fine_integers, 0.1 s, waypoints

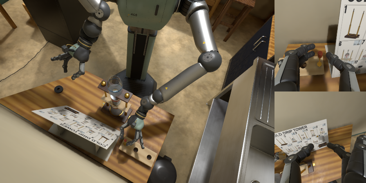R 526 -298 401, 60 -41 -69, -54 -84 3, 36, tips 0 -27 145, 23 99 132, 0 26 146, -23 103 129. L 739 9 152, 77 -35 -53, -43 -90 -3, 31, tips 0 25 145, 23 -23 146, 0 -23 146, -23 -100 131. Base. Camera 900 13 1039, -46 2 -89, -13 99 9
52581,-29769,40092,25774,-7355,10846,3599,0,-2723,14510,2303,9945,13198,0,2646,14622,-2303,10292,12879,73889,885,15153,25239,-6003,14111,3057,0,2510,14480,2303,-2288,14620,0,-2317,14629,-2303,-10027,13129,0,0,0

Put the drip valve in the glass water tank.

52587,-29728,40100,25803,-7458,10770,3635,0,-2716,14518,2303,10332,12814,0,2635,14628,-2303,10195,12935,73824,919,15088,25275,-6008,14157,2073,0,1921,14479,2303,-1796,14621,0,-1811,14630,-2303,-10264,12900,57,-15,7
